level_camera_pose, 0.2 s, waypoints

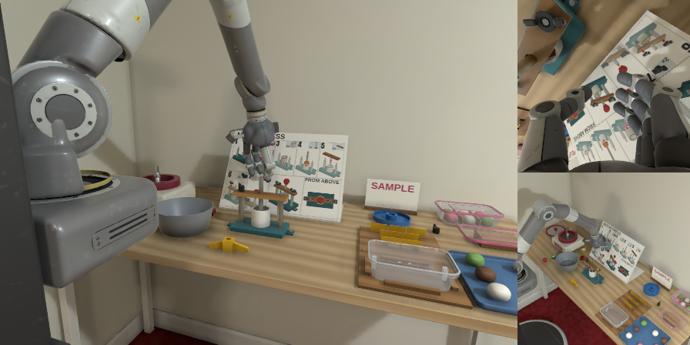R 18 203 955, 13 96 25, -36 -19 91, 40, tips 0 -32 175, 30 30 178, 0 31 178, -30 30 178. Base. Camera 355, 0 21 98, 100 -1 0
R505551489513596525464481591040t500500500i500500500m500500500r500500500 B500500500

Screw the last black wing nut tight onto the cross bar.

Ri500499500m500501500 B505500492
